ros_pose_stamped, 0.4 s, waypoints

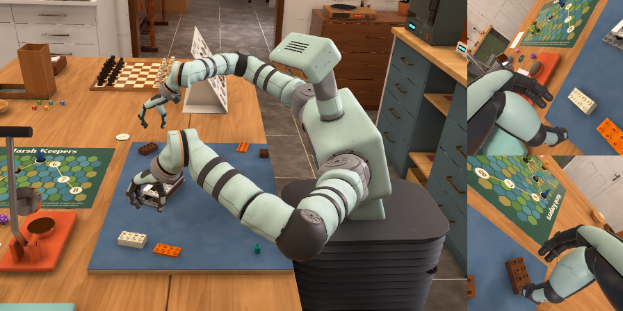R 647 -231 129, -1 0 -100, 99 -12 -1, 44, tips 13 11 104, 20 67 105, 5 68 105. L 592 272 169, 0 0 -100, -93 37 0, 39, tips 13 -13 105, 21 -65 106, 5 -65 105. Base. Camera 442 1098 775, -4 -87 -50, -100 3 3
right_pose: {position: {x: 0.6472, y: -0.2311, z: 0.1290}, orientation: {x: -0.749, y: -0.663, z: 0.002, w: 0.002}}
right_gripper: {position: 0.0436}
right_thumb: {thumb_x: 0.0129, thumb_y: 0.0114, thumb_z: 0.1043}
right_index: {index_x: 0.0201, index_y: 0.0672, index_z: 0.1048}
right_middle: {middle_x: 0.0055, middle_y: 0.0680, middle_z: 0.1051}
left_pose: {position: {x: 0.5923, y: 0.2719, z: 0.1691}, orientation: {x: -0.562, y: 0.827, z: 0.000, w: 0.002}}
left_gripper: {position: 0.0393}
left_thumb: {thumb_x: 0.0129, thumb_y: -0.0130, thumb_z: 0.1046}
left_index: {index_x: 0.0206, index_y: -0.0650, index_z: 0.1055}
left_middle: {middle_x: 0.0055, middle_y: -0.0648, middle_z: 0.1055}
base: {forward: 0.0000, left: 0.0000, turn_left: 0.000}

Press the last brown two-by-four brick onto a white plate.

right_pose: {position: {x: 0.6702, y: -0.2451, z: 0.1029}, orientation: {x: -0.888, y: -0.460, z: 0.003, w: -0.003}}
right_gripper: {position: 0.0435}
right_thumb: {thumb_x: 0.0131, thumb_y: 0.0115, thumb_z: 0.1042}
right_index: {index_x: 0.0201, index_y: 0.0673, index_z: 0.1048}
right_middle: {middle_x: 0.0055, middle_y: 0.0673, middle_z: 0.1058}
left_pose: {position: {x: 0.5923, y: 0.2719, z: 0.1692}, orientation: {x: -0.562, y: 0.827, z: 0.000, w: 0.002}}
left_thumb: {thumb_x: 0.0128, thumb_y: -0.0132, thumb_z: 0.1046}
left_index: {index_x: 0.0206, index_y: -0.0645, index_z: 0.1055}
left_middle: {middle_x: 0.0054, middle_y: -0.0656, middle_z: 0.1054}
